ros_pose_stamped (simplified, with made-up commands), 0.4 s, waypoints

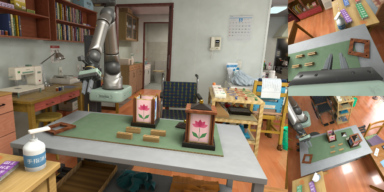R 125 -567 187, 13 -66 -74, -98 5 -21, 21. Base. Camera 660 -1552 395, -23 95 -20, 97 24 2
pose: {position: {x: 0.1246, y: -0.5674, z: 0.1873}, orientation: {x: 0.616, y: -0.700, z: 0.311, w: 0.184}}
gripper: {position: 0.0212}
base: {forward: 0.0000, left: 0.0000, turn_left: 0.000}

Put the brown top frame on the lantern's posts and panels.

pose: {position: {x: 0.0046, y: -0.5871, z: 0.0962}, orientation: {x: 0.519, y: -0.740, z: 0.283, w: 0.320}}
base: {forward: 0.0001, left: 0.0000, turn_left: 0.000}
